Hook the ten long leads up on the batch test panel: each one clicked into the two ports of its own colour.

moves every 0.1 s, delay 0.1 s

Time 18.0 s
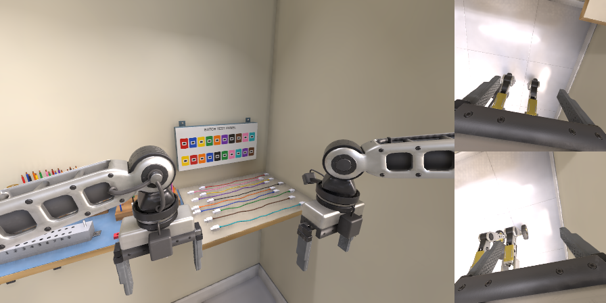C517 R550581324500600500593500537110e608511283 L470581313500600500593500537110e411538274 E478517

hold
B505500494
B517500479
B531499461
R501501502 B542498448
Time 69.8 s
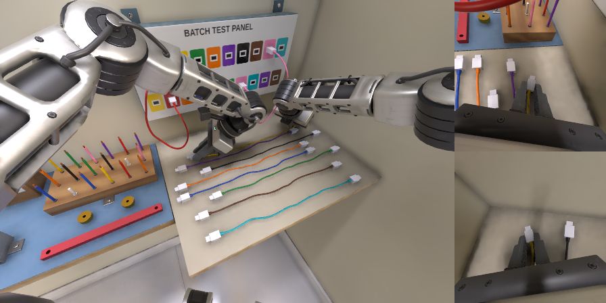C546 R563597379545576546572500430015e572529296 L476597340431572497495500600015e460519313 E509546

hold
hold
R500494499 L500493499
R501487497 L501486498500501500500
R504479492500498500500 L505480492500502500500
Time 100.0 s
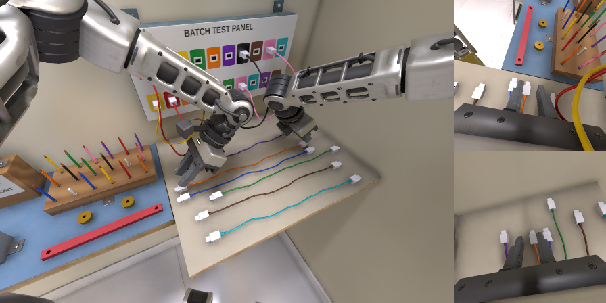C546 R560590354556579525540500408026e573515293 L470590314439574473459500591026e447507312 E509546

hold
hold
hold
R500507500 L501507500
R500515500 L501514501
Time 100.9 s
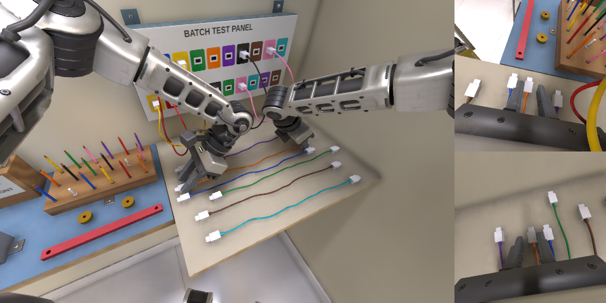C546 R560597354556579525540500408026e573520294 L470597314439574473460500592026e448512313 E509546

R500503500e502505500
L500501500
hold
hold
R500501500499500500474 L500500500500499500474
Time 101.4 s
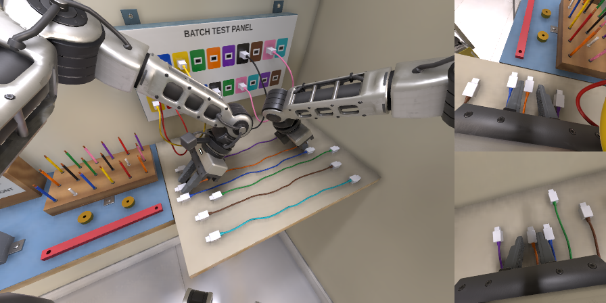C546 R560598354556579525540500408026e574522294 L470598314439574473460500592026e447515314 E509546

hold
R501501499500500500500 L500500500500500500500
hold
hold
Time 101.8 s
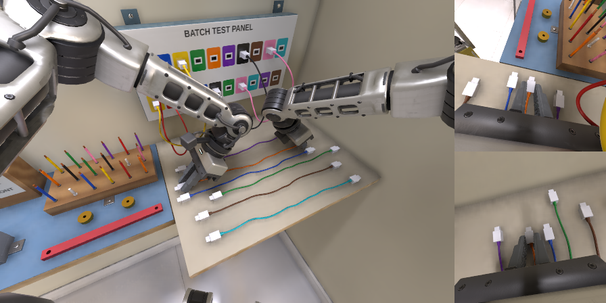C546 R560598354556579525540500409015e574522294 L470598314439574473459500591015e447515314 E509546

R500501500
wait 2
R500494499 L500493500
R501486498500499500500 L501486499500501500500
R502478494500496500500 L504479495500504500500
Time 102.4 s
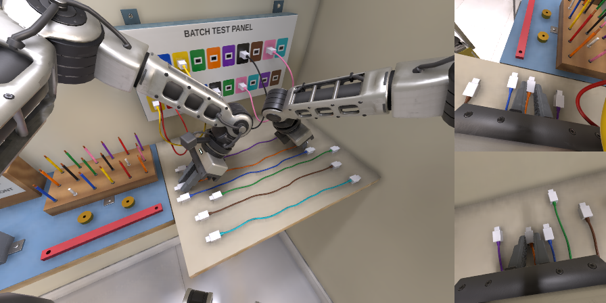C546 R560597353556579525540500409015e574521294 L470597313439574473459500591015e447514314 E509546

R503474489500493500500 L507475490500507500500
R505474481500488500500 L511474484500512500500
R506475475500484500500e531472479 L514474479500516500500
R507474470502483500500e534472474 L516473476502518500500
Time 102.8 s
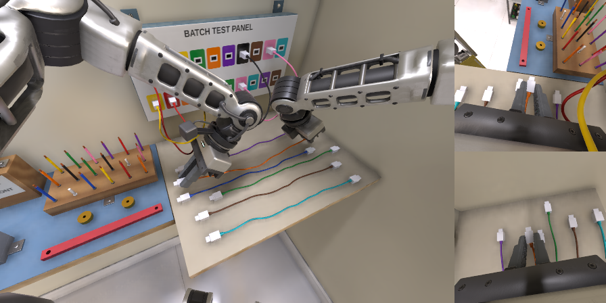C546 R561587348553579531550500414015e582513290 L473587310437575480469500595015e448508312 E509546

R506473468503482501500e534475470 L518472475503518500500
R503471471502482501500 L517469479502519499500
R499469477501483500500 L516466485502519498500e511474485
R494467483501485499500 L514464492502518498500e508466479
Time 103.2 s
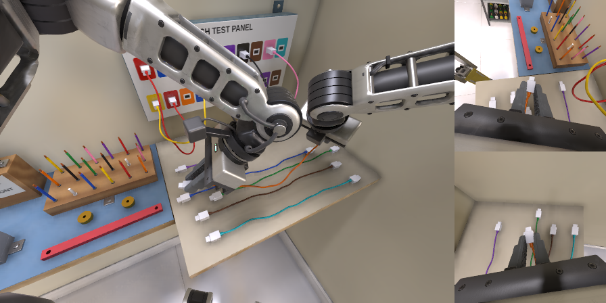C546 R563575336542578547571504430015e596502277 L480574300434575501497497600015e454498307 E509546

R490466487500485499500 L512462498501518498500e503464476
R488464491500486500500 L511460504501519497500e496465474
R486463495500486500500 L510460510501519497500e490471477
R483464499500487499500 L509460516500519497500e486474478
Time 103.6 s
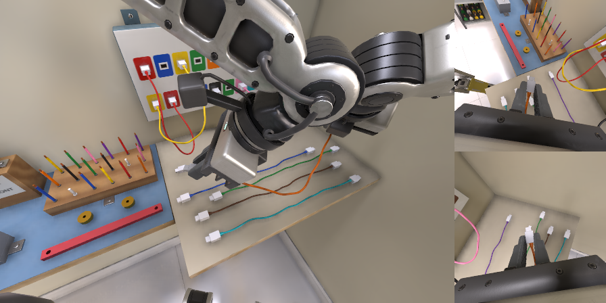C546 R559560330531577556585504448015e603495267 L486558298440578520525494597015e455483297 E509546

R481465502500487499500 L507460522500519498500e483478480
R479466505500486499500 L505461529500519499500e483481481
R478467507500486499500 L503462535500519501500e483486484
R476470509500486499500 L502467541499519502500e484495493
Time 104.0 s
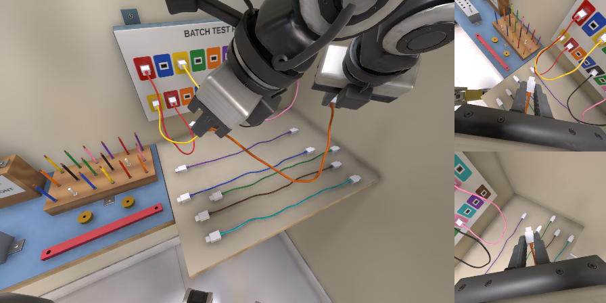C546 R551545330520577561594502466015e603490262 L489541307451579536550493586015e448473289 E509546

R475473512499487499500 L500473546499519503500e485502502
R475477514499487499500 L498482549500518503500
R475481515500486500500 L497489549501518504500
R475486515500486500500 L496498547501518504500
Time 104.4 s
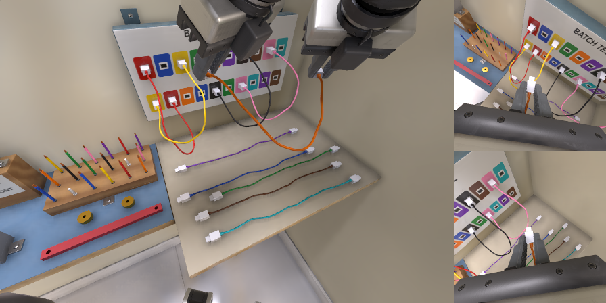C546 R541533335509577563599501486015e598487264 L490529326460579547572496569015e442473289 E509546

R476490516499487500500 L496505546501517504500
R475494517500487500500 L494513541501515503500
R476497516500488500500 L493520535501513503500
R478498515500488500500e488502512 L493529527501510502500
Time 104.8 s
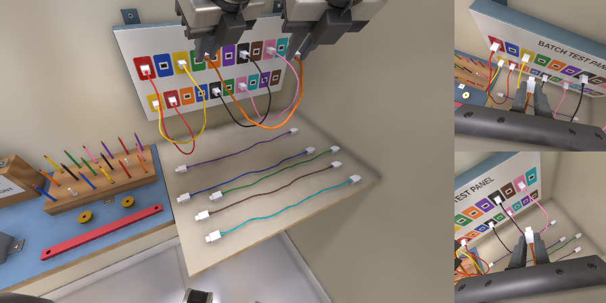C546 R530528342496578563600500506015e594488269 L488530346468576557587499550015e437479294 E509546

R479500515499489500500 L493536518501506501500
R481502514499490500500 L490539509
R482503513500490500500 L487538503
R484502511500491500500 L484534497
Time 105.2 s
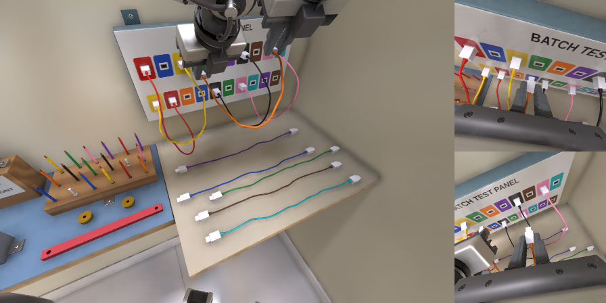C546 R521528348486578561598500522015e589490275 L484545354472575561591501541015e433486299 E509546

R486503509500493500500 L483529494
R489502508500495500500 L485521494
R492502506500496500500 L489514495
R496501503 L494507497
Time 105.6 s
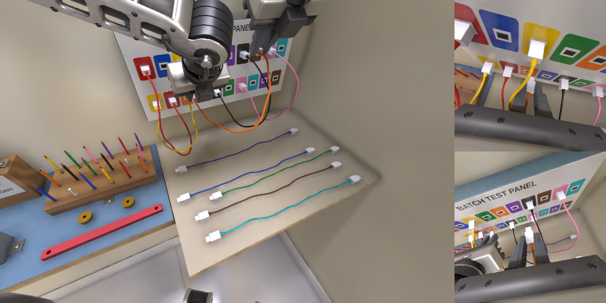C546 R515529353479578559594500533015e585492279 L478557353472575561591500541015e428490301 E509546

R499501501500499500500
R500500500
L500500500
hold
L498500504500501499500
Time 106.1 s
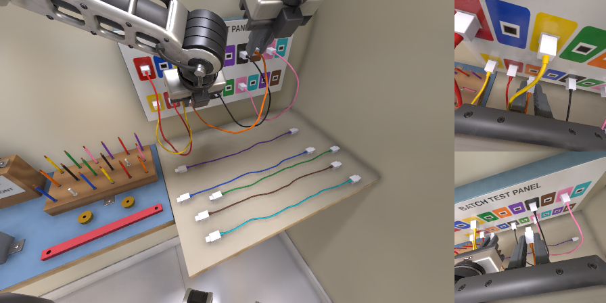C546 R514530354478578558594500535015e584493280 L476559352472575560591501541015e427491301 E509546

L497501508
L496501510
L496500509
L496499510
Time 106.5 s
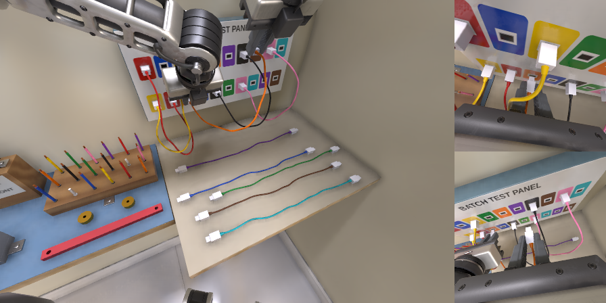C546 R514530354478578558594500535015e585493280 L475559355473575561592500540015e425492302 E509546

L494500512
L493500515
L492500517
L493500514502499501500
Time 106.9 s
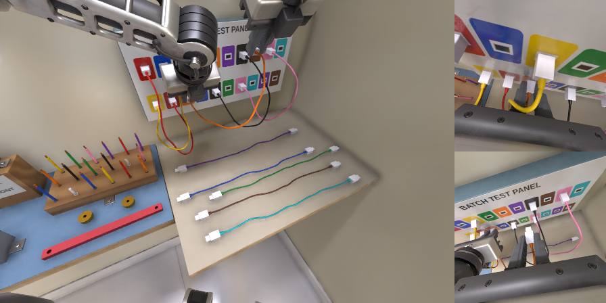C546 R514529354478578558594500535015e584493280 L474559358474576559592500540015e424493303 E509546

hold
hold
L494500512
L497500506
L499500500
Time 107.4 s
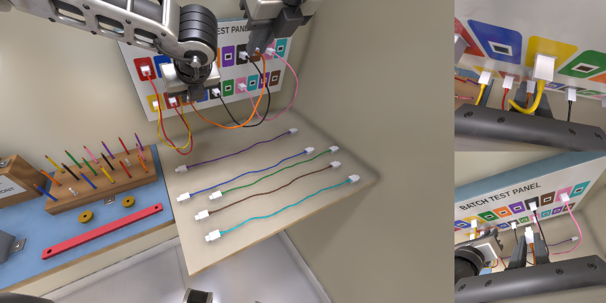C546 R514529354478578558594500535015e584493280 L474559358474576559592501540015e424493303 E509546

L500500498
hold
hold
L500500499500500500511
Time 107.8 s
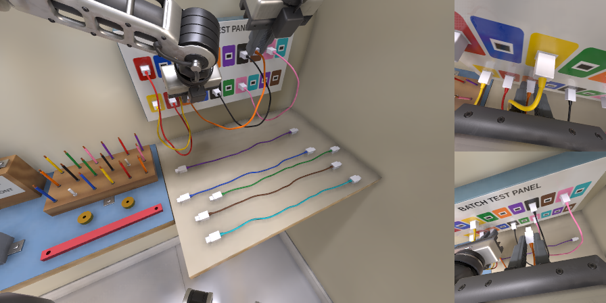C546 R514530354478578558594500535015e584493280 L474559357473575561591500540015e425492302 E509546

hold
hold
hold
R499501500 L500499499
R497502502502500500500 L502494495
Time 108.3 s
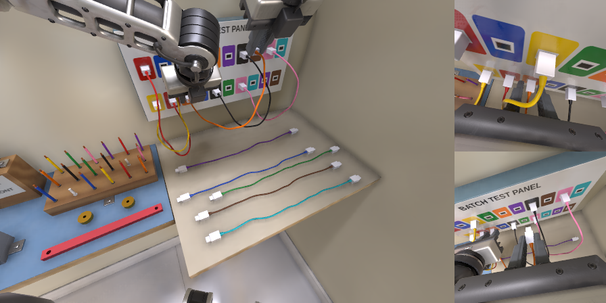C546 R514530354478578558594500535015e584493280 L474559357473575561591500540026e425492302 E509546

R494504504503500500500 L504487491
R492506506504500500500 L507478487
R490507507505499501500 L509471483
R489506508505499501500 L510466479
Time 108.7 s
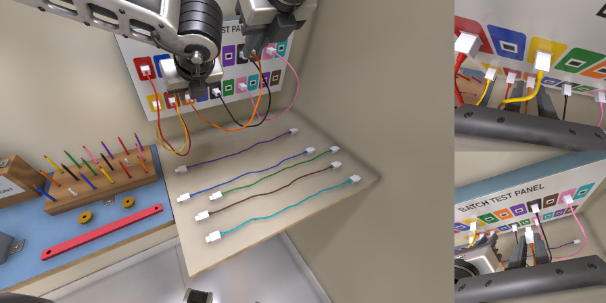C546 R512531355478576561594499535015e583494281 L476554353473575561591500541026e425489300 E509546

R489506508503498501500e493502504 L510463477
R489505507500497501500e492502504 L506460473499500500500
R488503506498496501500 L502459470499501499500
R481499499496497500500 L496467471499502499500
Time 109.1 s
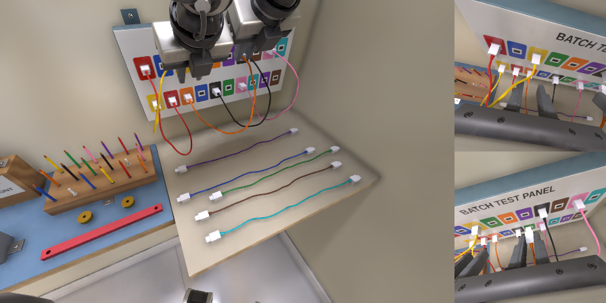C546 R507534358475573563593499538015e580494283 L479538343473575561592500540026e425482294 E509546

R473498493495499498500 L491478476e486489483
R475503495496500498500 L487489482e486493486
R483508502497500499500 L486495487499500500500
R491511507 L488500491
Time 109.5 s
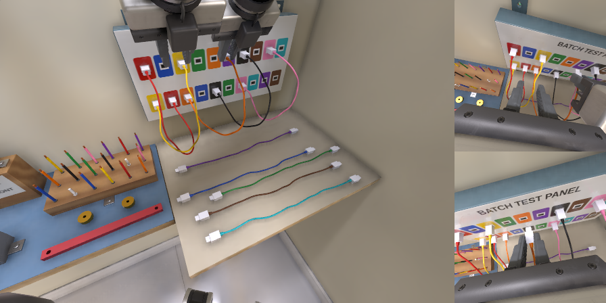C546 R498534357475577558592500540015e572494286 L476528333475576561592499538026e419477287 E509546

R495510507500499500500 L490502494499500500500
R498506504 L494502496
hold
hold
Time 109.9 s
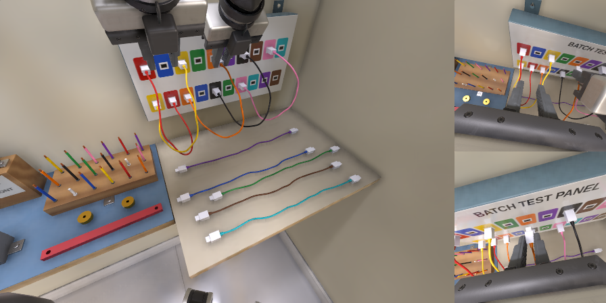C546 R495538360475578557591500541015e569497288 L472528330476576560592500538026e414478285 E509546

hold
R498500504500501500500
R496499509
R495500509
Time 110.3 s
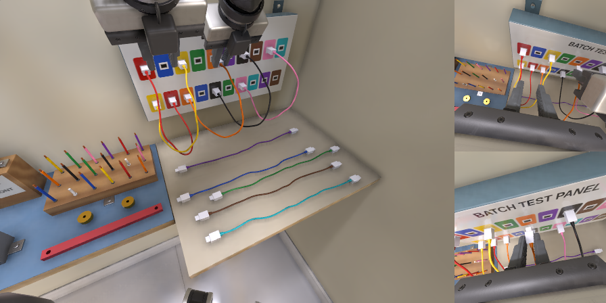C546 R495538361475578557592500540015e568497288 L472528330475576560592500538026e414478285 E509546

R496500508
R496500510
R495500512
R493500514
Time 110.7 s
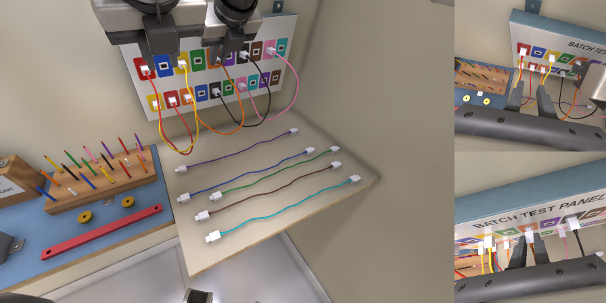C546 R493538364475579557592500540015e564499290 L472528330475576560592500538026e414478285 E509546

R492500516
R494500513
R494500513
hold
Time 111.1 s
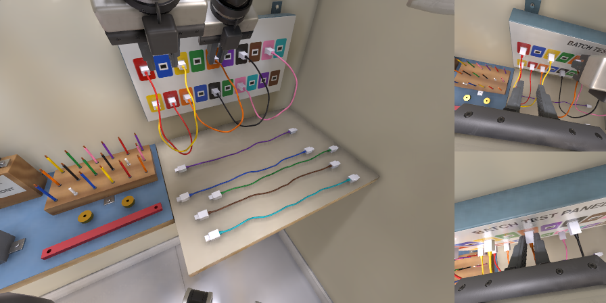C546 R492538366476580555592499540015e560500292 L472527330475576560592500538026e414478286 E509546

R494500512
R497500506
R500500500
R500500498
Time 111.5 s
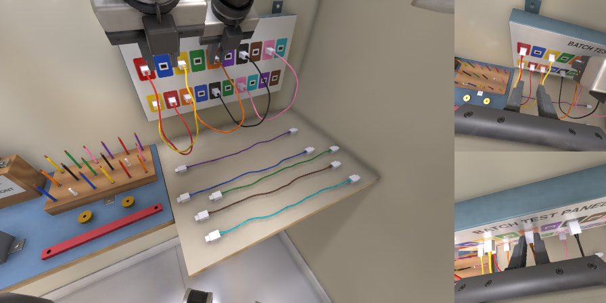C546 R493538366476579556592500540015e562500291 L472528330475576560592500538026e414478285 E509546

hold
hold
R499500499500500500511
hold
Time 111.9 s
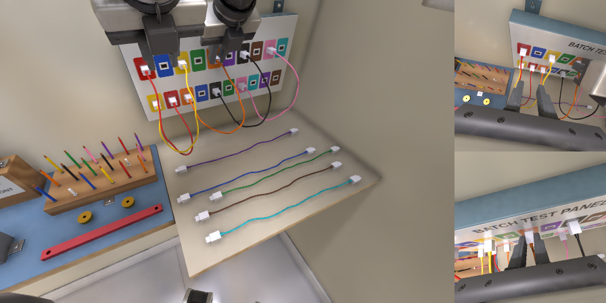C546 R493538365475578557592500540015e564499290 L472528330475576560592500538026e414478285 E509546

R500500499
hold
R501499499 L500500500500499500500
R503494495e503493496 L501499497499497500500
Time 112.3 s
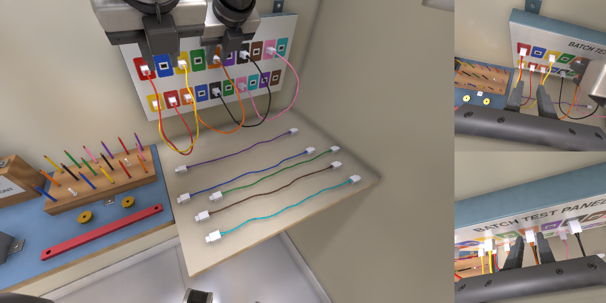C546 R493538365475578557592500540026e564499290 L472528330475576560592500538026e414478285 E509546

R506490490500501500500e508489493 L502498493498494500500
R514487484500503500500e515486490 L504497489498490500500
R521488480500505500500 L505498487498488500500
R528489476501508501500 L506499485498486500500
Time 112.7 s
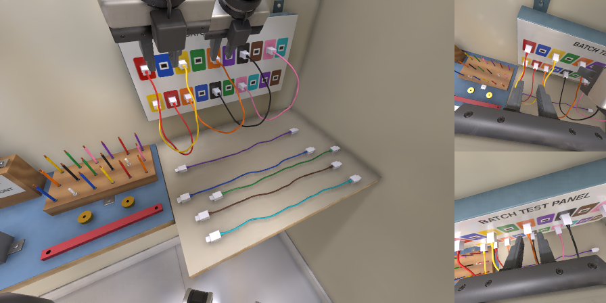C546 R497533360477578558593500537026e567495287 L473527326469578555587501549026e418476285 E509546

R532491474501511501500 L506500483498484499500
R537494472501513501500 L507502481497482499500
R541497472501514501500e530486476 L507505481497482499500
R544501472501516501500e529488474 L507509480498482499500
